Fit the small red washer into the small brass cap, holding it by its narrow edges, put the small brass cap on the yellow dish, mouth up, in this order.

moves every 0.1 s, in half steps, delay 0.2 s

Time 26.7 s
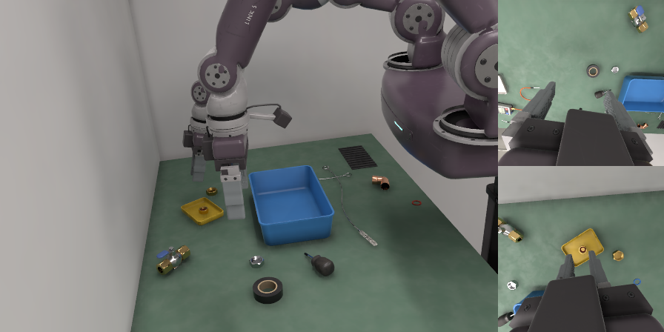C526 R450643534474597494478500597029e510536528 L486607432501600500503500600094e527494426

hold
hold
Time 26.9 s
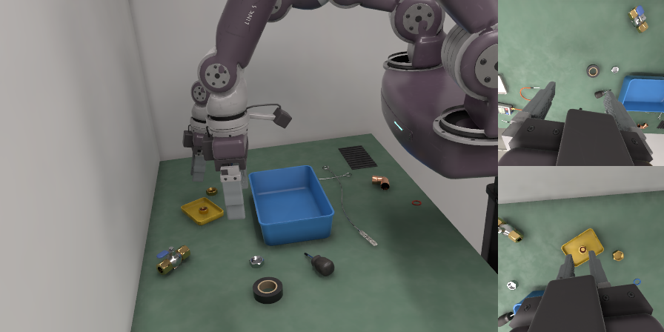C526 R450643534474597494478500597029e510536528 L486607432501600500503500600094e527494426

done
